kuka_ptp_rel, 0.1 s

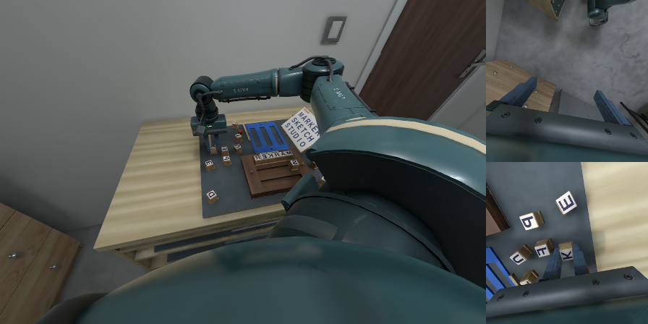R joints 95 57 -102 95 -88 81 -106, 484 -313 42, 1 0 -100, 59 81 0, 21. L joints 100 89 -85 114 -84 102 -82, 349 431 147, 1 -1 -100, -95 30 -1, 110. Torso joints 365. Base. Head -46 46. Camera 85 -58 434, 48 -50 -72, -72 -69 0

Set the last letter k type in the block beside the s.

R: PTP_REL {A1 1.59, A2 1.39, A3 0.79, A4 1.71, A5 0.75, A6 2.08, A7 2.60}
R: GRIP(0.0)
